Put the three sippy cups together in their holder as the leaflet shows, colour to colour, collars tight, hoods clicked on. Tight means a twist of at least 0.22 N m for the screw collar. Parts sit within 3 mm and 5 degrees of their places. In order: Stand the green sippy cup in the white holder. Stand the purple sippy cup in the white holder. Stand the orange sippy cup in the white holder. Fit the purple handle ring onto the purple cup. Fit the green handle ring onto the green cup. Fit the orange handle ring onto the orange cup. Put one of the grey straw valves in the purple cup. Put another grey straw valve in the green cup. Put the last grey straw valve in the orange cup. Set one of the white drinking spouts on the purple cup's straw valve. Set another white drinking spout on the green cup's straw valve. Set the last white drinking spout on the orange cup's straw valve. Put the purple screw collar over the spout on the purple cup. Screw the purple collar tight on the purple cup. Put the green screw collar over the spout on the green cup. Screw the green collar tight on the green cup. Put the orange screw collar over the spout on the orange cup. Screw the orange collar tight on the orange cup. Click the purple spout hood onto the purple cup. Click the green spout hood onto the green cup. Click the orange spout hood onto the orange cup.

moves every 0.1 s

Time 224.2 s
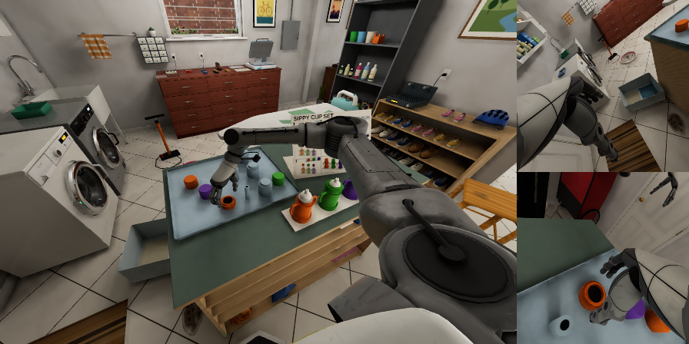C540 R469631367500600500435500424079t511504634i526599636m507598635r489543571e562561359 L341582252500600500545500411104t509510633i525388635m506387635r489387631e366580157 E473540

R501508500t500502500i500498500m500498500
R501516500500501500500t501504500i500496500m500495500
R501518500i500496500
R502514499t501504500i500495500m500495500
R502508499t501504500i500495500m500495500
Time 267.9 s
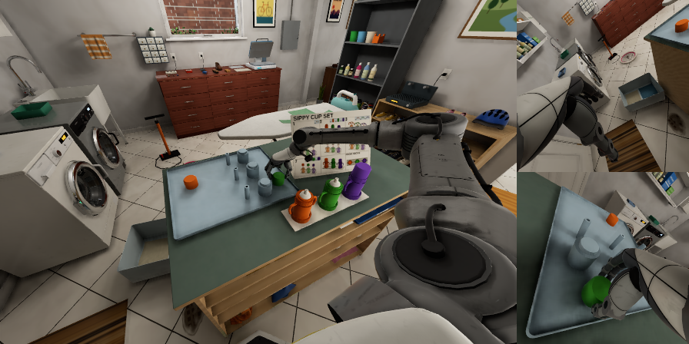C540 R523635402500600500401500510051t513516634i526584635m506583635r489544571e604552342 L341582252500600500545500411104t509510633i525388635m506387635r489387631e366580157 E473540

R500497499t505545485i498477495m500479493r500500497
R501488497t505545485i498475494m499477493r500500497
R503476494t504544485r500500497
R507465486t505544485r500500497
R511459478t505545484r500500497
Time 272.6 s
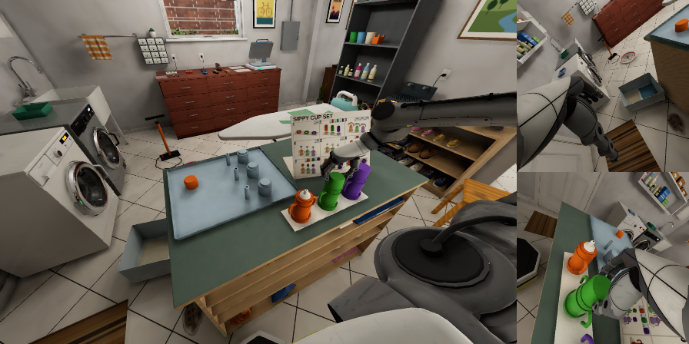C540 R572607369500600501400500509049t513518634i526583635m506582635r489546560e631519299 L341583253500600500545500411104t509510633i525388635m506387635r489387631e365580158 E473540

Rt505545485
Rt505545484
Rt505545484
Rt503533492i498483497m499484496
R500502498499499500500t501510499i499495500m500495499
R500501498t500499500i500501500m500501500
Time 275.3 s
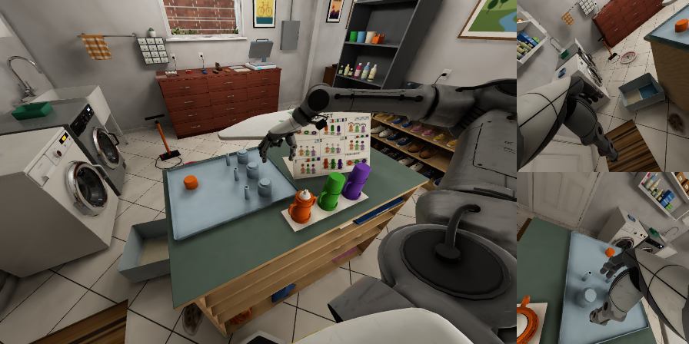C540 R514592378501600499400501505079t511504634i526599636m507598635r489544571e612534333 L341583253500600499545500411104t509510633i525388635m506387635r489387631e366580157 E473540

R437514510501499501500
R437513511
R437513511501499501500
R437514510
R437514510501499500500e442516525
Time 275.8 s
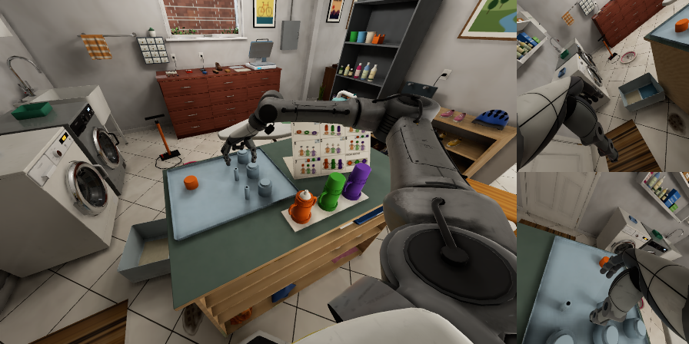C540 R480600384501600499400501504079t511504634i526599636m507598635r489544571e586545352 L341583252500600499545500411104t509510633i525388635m506387635r489387631e366580157 E473540

R437513511e439514521
R437513511502499501500e438513516
R437514511502499501500
R438514511
R439517511501499501500
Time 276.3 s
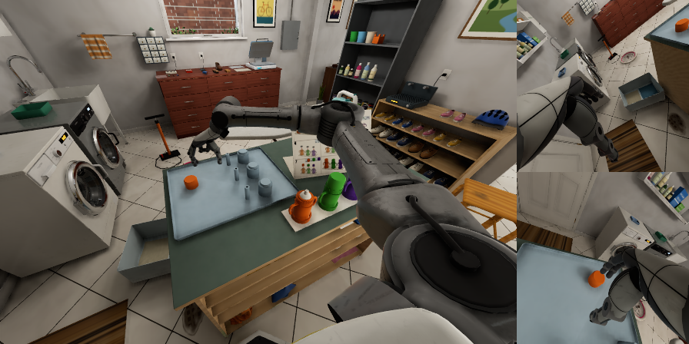C540 R445606391501600499400501502079t511504634i526599636m507598635r489544571e552552360 L341583252500600499545500411104t509510633i525388635m506387635r489387631e366580157 E473540

R441523511
R451531509
R465539506e452522490
R482536503502500501500
R495525501
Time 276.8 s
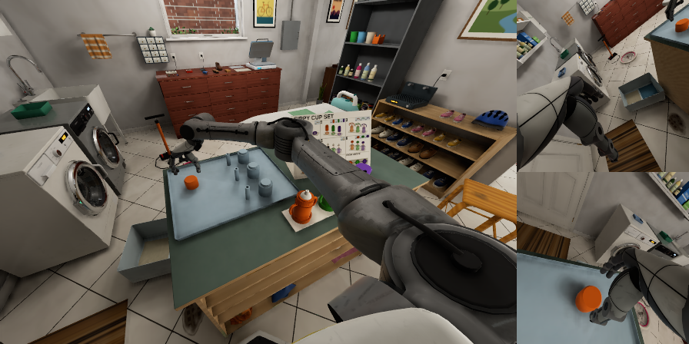C540 R422623395501600498400501501079t511504634i526599636m507598635r489544571e525562357 L342583252500600499545500411104t509510633i525388635m506387635r489387631e367580157 E473540

R502515501
R503508500
R502504499501500500500
hold
hold
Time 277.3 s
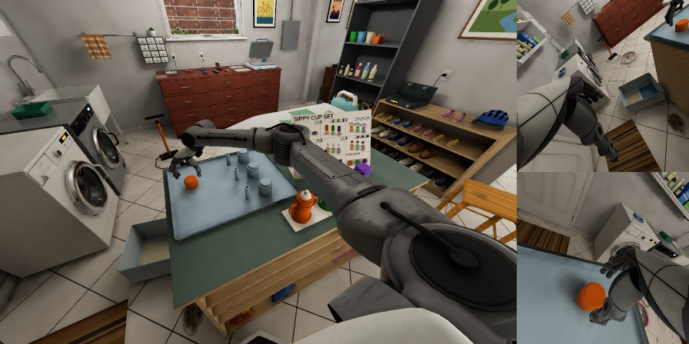C540 R422627395501600500400501501079t511504634i526599636m507598635r489544571e524565356 L341583252500600500545500411104t509510633i525388635m506387635r489387631e366580157 E473540

hold
hold
hold
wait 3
R503509500t500503500i500498500m500498500
R503517501500500501500t501505500i500496500m500495500
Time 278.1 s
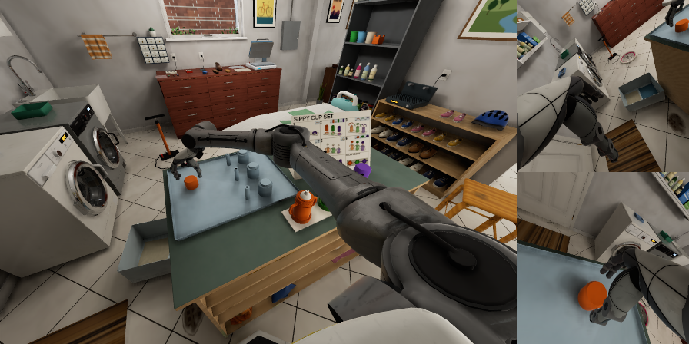C540 R422630395501600500400501501077t511505634i526598636m507597635r489544571e524566356 L342583252500600500545500411104t509510633i525388635m506387635r489387631e366580157 E473540

R502519501t501505500i500496500
R502515500t501505500i500496500m500495500
R502508499t501505500i500496500m500495500
R502502499i500496500m500495500
Rt501504500i500495500m500495500
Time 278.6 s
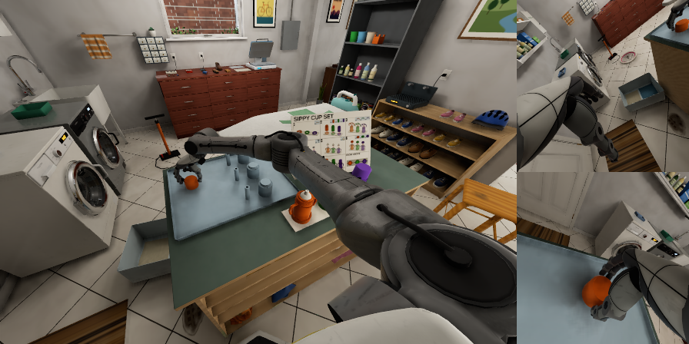C540 R422636395500600500400500501062t512512634i526592636m507589635r489544571e523570355 L342583252500600500545500411104t509510633i525388635m506387635r489387631e366580157 E473540

Rt501504500i500495500m500495500
Rt501504500i500495500m500495500
Rt501504500i500495500m500495500
Rt501504500i500495500m500495500
Rt500499500i500495500m500501500
Rt500507500m500496499
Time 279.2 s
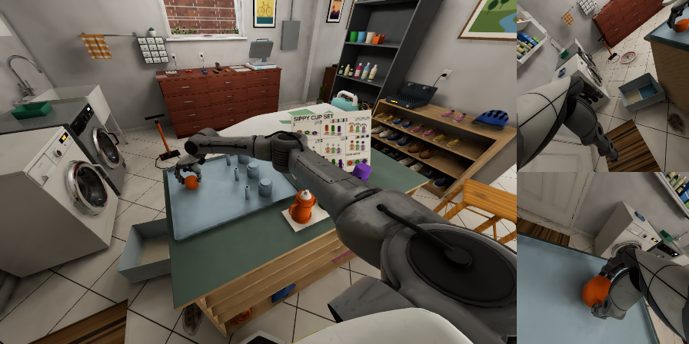C540 R422636396500600500400500501053t513515634i526584636m507584636r489544571e523570355 L342583252500600500545500411104t509510633i525388635m506387635r489387631e366580157 E473540

Rt502526495i499489498m500488496r500500498
R502497499t504542488i498482496m499480494r500500497
R504487498t505546485i497478495m499479493r500500497
R508475497500499500500t505545485i497476495m499477493r500500497e510485504
R521464492500498500500t505545485i497475494r500500497e526477509
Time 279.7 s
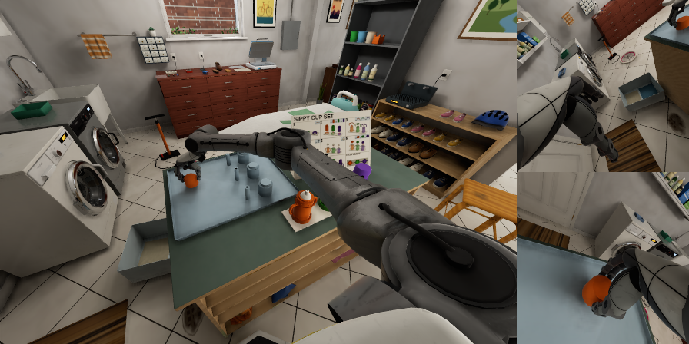C540 R423632395500600500400500501049t513518634i526584635m506583635r489544568e526567356 L342583252500600500545500411104t509510633i525388635m506387635r489387631e367580157 E473540

R535459487500496500500t505545485r500500497
R547462484499495500500t505545484r500500497
R554467481499494500500t505545484i498476494r500501497
R557471479499494500500t504545484r500501497
R558474479498494499500t504545484
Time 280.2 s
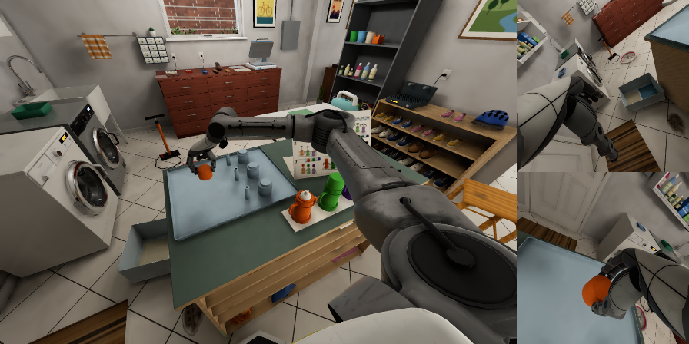C540 R447612386499600502400499492049t513518634i527584635m506583635r489545563e555556360 L341583252500600500545500411104t509510633i525388635m506387635r489387631e366580157 E473540

R558475479498494499500t504545484r500501498e553482493
R558474479498494499500t504545484e553480489 Le499498500
R558474479498494500500t504545484r499501499e551480485
R559476479498493499500t504545484r499501499
R559475479499493499500t504545484
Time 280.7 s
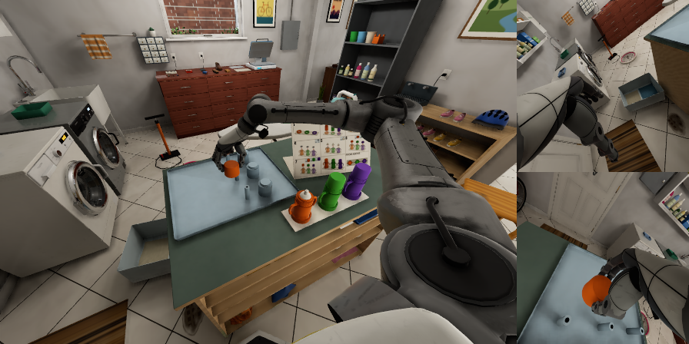C540 R478598375499600501402499481049t513518634i527583635m506583635r489546560e585545353 L341583252500600500545500411104t509510633i525388635m506387635r489387631e366580157 E473540

R558475479499494499500t504545484
R559474479498494499500t504545484
R559474479498493499500t504545484
R558475479498493499500t504545484
R558477479498494499500t504545484
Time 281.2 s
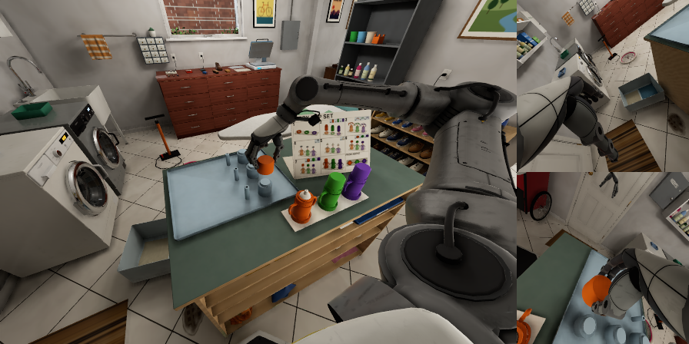C540 R509585364499600501405500470049t513518634i527583635m506583635r488546560e610535336 L341583252500600500545500411104t509510633i525388635m506387635r489387631e366580157 E473540

R560481478499494499500t504545484
R560490478499493499500t504545484
R555510480498494500500t504545484
R546530484498495500500t504545484
R529543490499497499500t504545484
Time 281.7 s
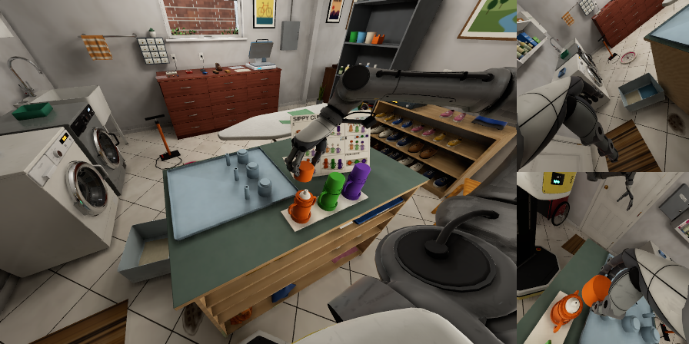C540 R538586354499600500408499460049t513518634i527583635m506583635r488546560e626524313 L341583253500600500545500411104t509510633i525388635m506387635r489387631e365580157 E473540

R513546495t504545484
R504535498t504545484
R502521499t504545484
R501511498t504545484i496476494
R501506498t504545484
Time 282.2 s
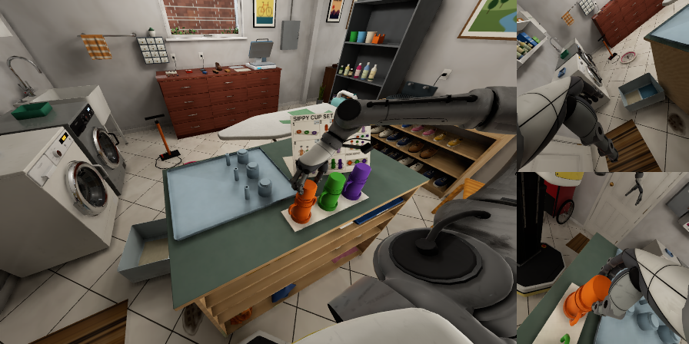C540 R541603353500600500409500459049t513518634i526583635m506583635r488546560e626527313 L341583253500600500545500411104t509510633i525388635m506387635r489387631e366580157 E473540

Rt504545484
Rt504545484
Rt504545484
Rt503545484
Rt503545484
Rt503545484
Rt503545484
R500499499t503545484
Rt503545484
Rt503545484
Rt503545484
Rt503545484
R500500499t503545484
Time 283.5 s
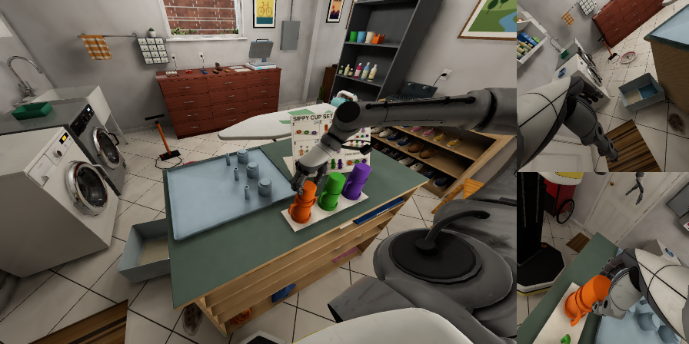C540 R541604353500600500409500459049t513518634i525584635m506583635r488546560e626527314 L341583253500600500545500411104t509510633i525388635m506387635r489387631e366580157 E473540

R500500500t502545484
R500500500t502545484
R500500500t502545484
R501502499t502545484
R501504499t502545484
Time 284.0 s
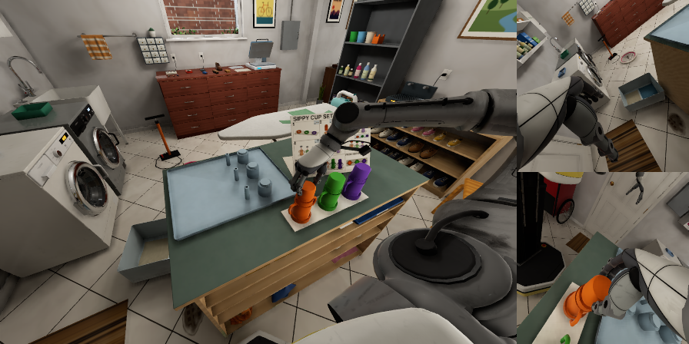C540 R541605353500600500409500459049t513518634i525584635m506583635r488546560e626527314 L341583253500600500545500411104t509510633i525388635m506387635r489387631e366580157 E473540

R501504499t502545484
R501505499t502545484
R501505499t502545484
R500505499t502545484
R500505499t502545484m500477493
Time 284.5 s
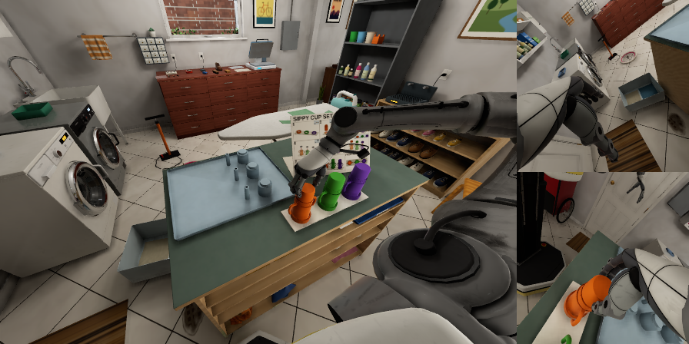C540 R540607353500600500409500459049t513518634i525583635m506582635r488546560e626528315 L341583253500600500545500411104t509510633i525388635m506387635r489387631e366580157 E473540

R501507499t501545484
R501509499t501545484m500478493
R501511499t501545484
R502513499t505546485i498477495
R502514499t505546485
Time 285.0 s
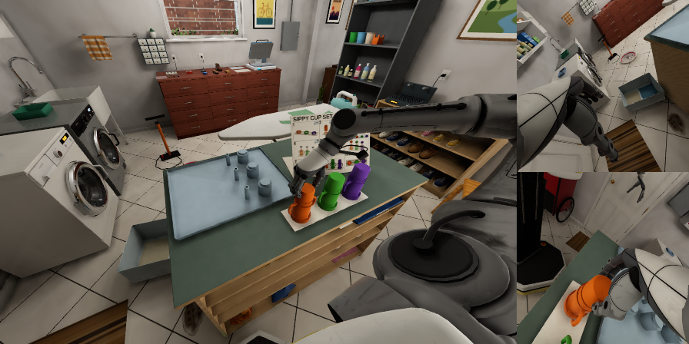C540 R540608354500600501409500459049t513517634i525582635m507581634r488546560e626529316 L341583253500600500545500411104t509510633i525388635m506387635r489387631e366580158 E473540

R502515500t505546485
R502500500t505546485
Rt505546485
Rt505546485m499478493
Rt505546485
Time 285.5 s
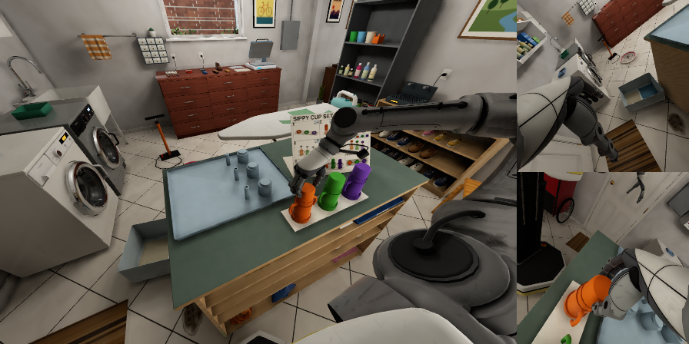C540 R540607353500600500409500459049t513517634i526583635m506582635r488546560e626528315 L341583253500600500545500411104t509510633i525388635m506387635r489387631e365579157 E473540

Rt505546485
Rt505546485
Rt505546485
R501501499500499500500t502524495i499488498m500489497
R501500499t500500501i500499500m500499500
R501500499500499500500t500499500i500501500m500501500
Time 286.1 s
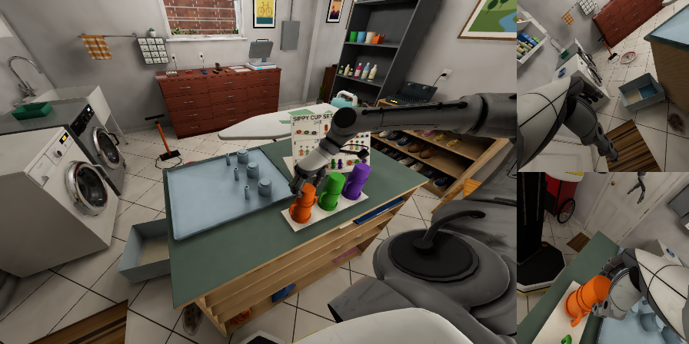C540 R541607353500600500409500458052t513514634i526583635m506582635r488546560e626529315 L341583253500600500545500411104t509510633i525388635m506387635r489387631e365580157 E473540

hold
Rt500501499i500502500m500501500
Rm500501500
Rt500497499i500505500m500505500r500500501
Rt499494500i500508500m500510500r500498505
Rt499492500i500510500m500510500r501497507
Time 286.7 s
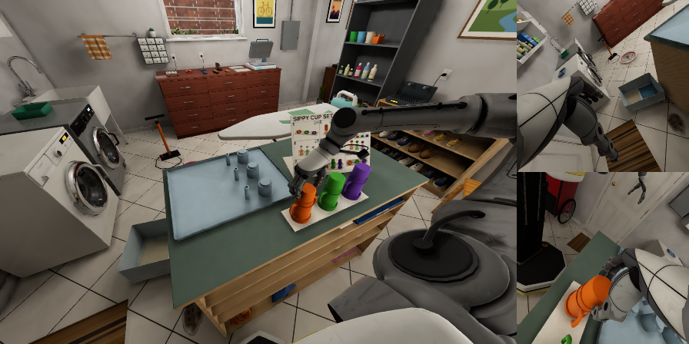C540 R541607353500600500409500458064t512510633i526590635m506590635r488545563e626529315 L341583253500600500545500411104t509510633i525388635m506387635r489387631e366580157 E473540

Rt499496501i500506500m501506501r501497507
Rt500499500i500501500m501501500r501499506
R501493500t500502500r500500504
R501482500m500499500
R502470499t499497500i500503500m500504500
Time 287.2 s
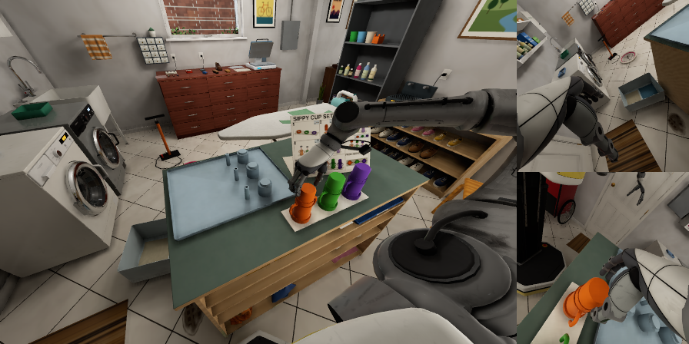C540 R541602353500600500409500458069t512508633i526593635m507593635r489543570e626527314 L341583253500600499545500411104t509510633i525388635m506387635r489387631e366580157 E473540

R503458497t499493500i500507500m500508500r500500501
R511455495t498491500i500510500m500510500
R523460492
R529471491
R526483491
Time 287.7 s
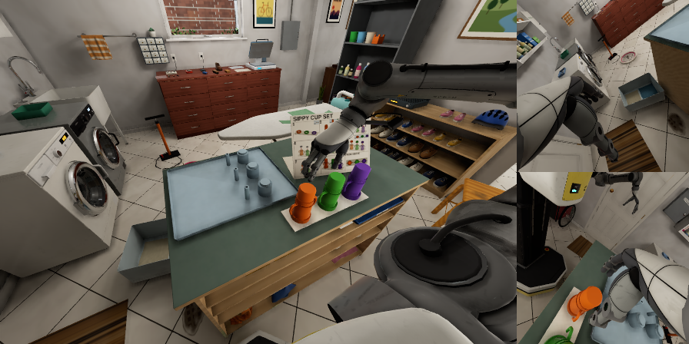C540 R550583350500600501409500458089t510499633i526604635m507603635r489543571e629518303 L341583253500600500545500411104t509510633i525388635m506387635r489387631e365580157 E473540

R517493494
hold
hold
hold
hold
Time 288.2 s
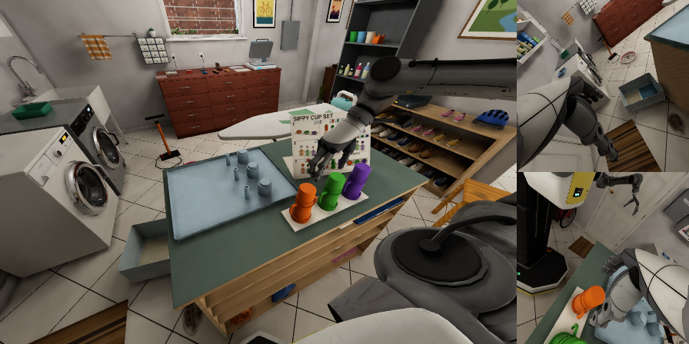C540 R553582349500600500409500458089t510499633i526604635m507603635r489543571e630516299 L341583253500600499545500411104t509510633i525388635m506387635r489387631e365579157 E473540

R509494503500504500500t501505500i500496500m500496500
R518490509500510500500t500506501i500497500m500498500
R530495518500518500500t501519501i499491501m500491500r500500498
R541502527500525500500t500501500i500498500m500498500r500500501
R548506531500529500500t500508500i500495500m500496500r500500499
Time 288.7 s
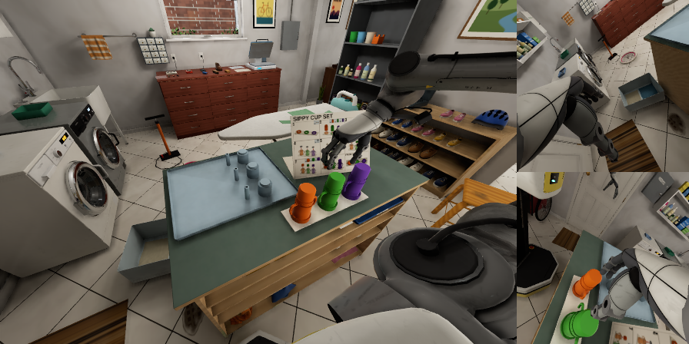C540 R567581359499600499401499487072t512509634i525597636m507597635r489543571e631512292 L341583253500600500545500411104t509510633i525388635m506387635r489387631e365580157 E473540

R551508533501531499500t499492499i500502499m500502500r500500501
R552510533501532499500i500502500
R551512532501531499500
R549517532501530499500
R546524529501528499500
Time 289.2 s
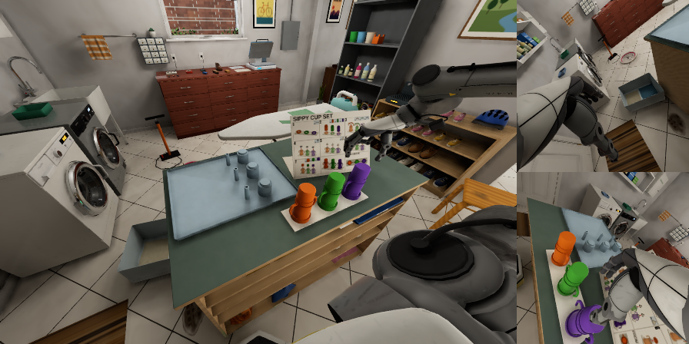C540 R594588377499600499410500543079t511504634i525599636m507599635r489543571e630509288 L341583253500600500545500411104t509510633i525388635m506387635r489387631e365580157 E473540

R534531522501521499500
R521534513501513499500
R510528505501506499500
R503518500501502499500
R500510498 L500500498
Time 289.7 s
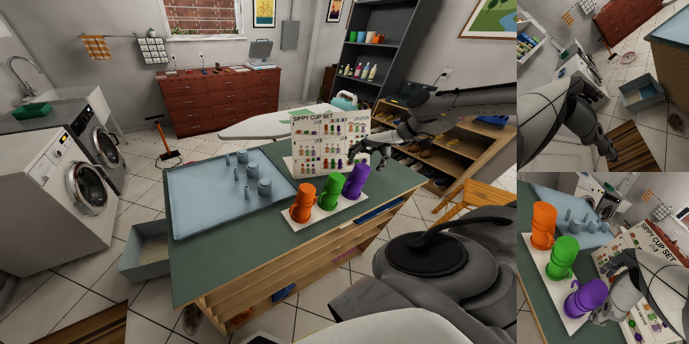C540 R602602382500600499418500558079t511504634i525599636m507599635r489543571e630512293 L341583253500600499545500411104t509510633i525388635m506387635r489387631e365580157 E473540

R499505498
R500502499
hold
hold
hold
R498507500t501505500i500497500m500496500
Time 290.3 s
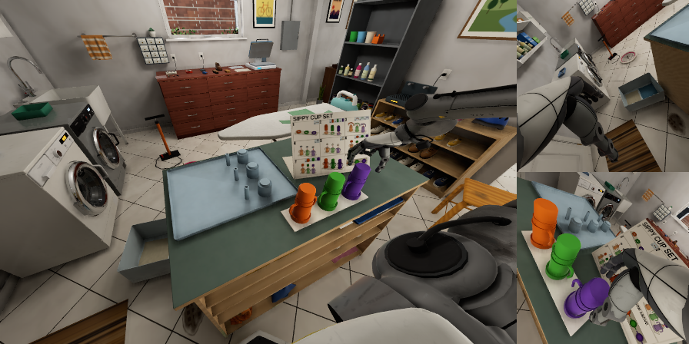C540 R602603382500600500418500558079t511504634i525599636m507599635r489543571e630513293 L341583253500600500545500411104t509510633i525388635m506387635r489387631e365580157 E473540

R497515500i500496500m500495500
R498519500500501501500i500496500
R500519500t500504500i500499500m500499500
R501517499t500500501i500498500m500499500
R501513498
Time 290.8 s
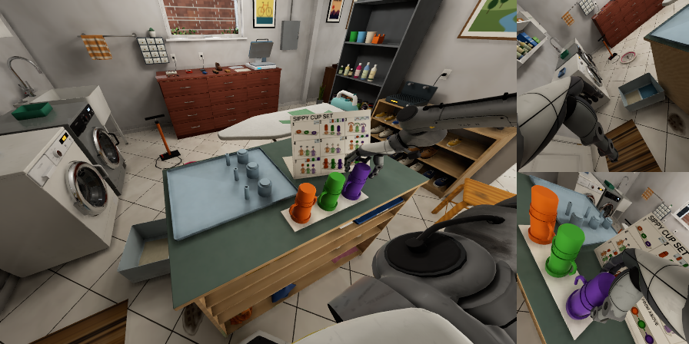C540 R601613382499600500419500558069t512509634i525595636m507594635r489543571e630516297 L341583253500600500545500411104t509510633i525388635m506387635r489387631e365580157 E473540

R500507498t500499500
Rt500501500m500498500
Rt500503500i500496500m500495500
Rt501504500m500495500
Ri500496500m500495500
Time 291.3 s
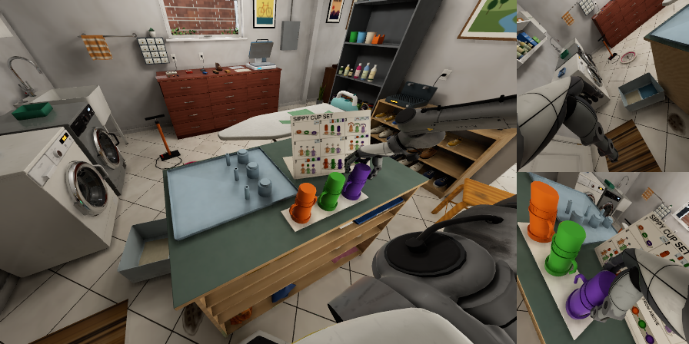C540 R601614383500600501419500558064t512510634i525591636m507590635r489544569e630517298 L341583253500600500545500411104t509510633i525388635m506387635r489387631e366580157 E473540

Rt500498500i500495500m500495500
R500503497500500500500i500495500m500495500
Ri500495500m500495500
Ri500495500m500495500
Ri500495500m500495500
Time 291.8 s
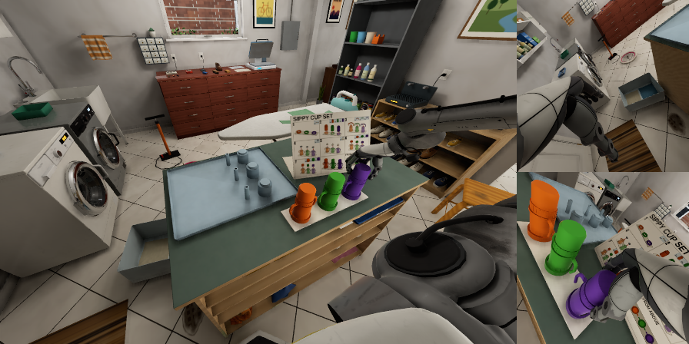C540 R601614383500600501419499558058t512508634i526583636m507582636r489543568e630516298 L341583253500600500545500411104t509510633i525388635m506387635r489387631e365580157 E473540

R500503498t500501500i500499500m500499500
Rt501512499i500495499m500495498r500500501
Rt502529496i499487497m500488496r500501499
Rt504543490i498479495m499480493r500501497
Rt504546488i498478495m499479493
Rt505548486i497474494m499476492r500501497
Rt504548486r500501497
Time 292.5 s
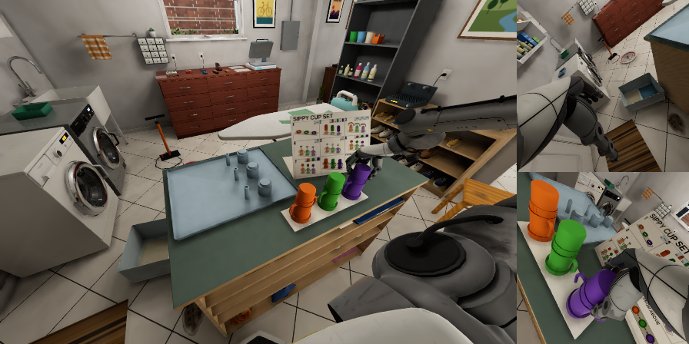C540 R601614383500600501419500558052t512513634i526582635m506580634r489545565e630517298 L341583253500600500545500411104t509510633i525388635m506387635r489387631e365580157 E473540

Rt504547486
Rt504548485r500501497
Rt504548485r500501497
Rt504548485
Rt504547486
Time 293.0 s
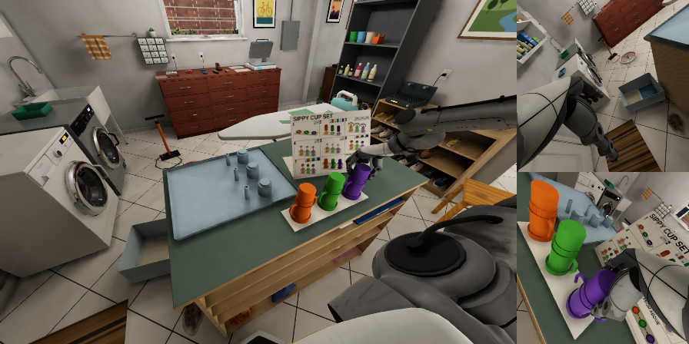C540 R601614383500600501419499558052t512513634i525582635m506580635r489547560e630517298 L341583253500600500545500411104t509510633i525388635m506387635r489387631e365580157 E473540

Rt504547486
Rt504547486
R500502498t504547486
R500506498t504547486
R500510498t504548486
R500513497t504548486
R500515497499500500500t505548486
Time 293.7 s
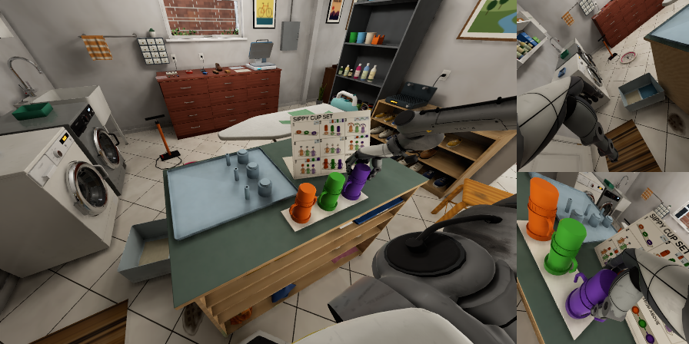C540 R602615384500600502419499559052t512512634i525581635m506579634r489547560e631517299 L341583253500600500545500411104t509510633i525388635m506387635r489387631e366580158 E473540

R500516497498505500500t505548486
R500516497498511501500t505548486
R501516497499516501500t505549486i498476494
R501516497499518500500t505549486
R501515496498519500500t505549486
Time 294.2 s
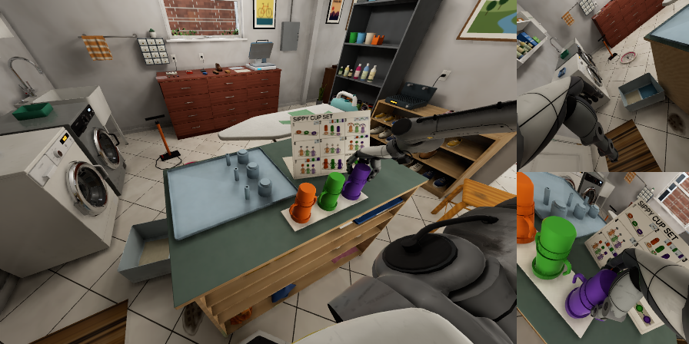C540 R602615384501600501435500576052t512511634i527580635m507578634r489547560e630514298 L341583253500600500545500411104t509510633i525388635m506387635r489387631e366580158 E473540

R500515496499519501500t505549486
R500515496499515501500t505549486
R500515496499510501500t505549486
R503513496499508501500t505549486
R502514496499507501500t505550486
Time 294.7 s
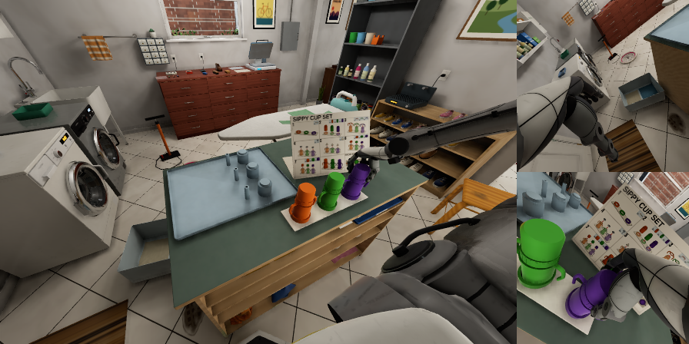C540 R602615384501600502452499588052t512511634i527579635m507578634r489547560e624506299 L341583253500600500545500411104t509510633i525388635m506387635r489387631e365580158 E473540

R500515497499505501500t505549486
R499515496t505550486
Rt505550486e491497512
Rt505550486
Rt505550486
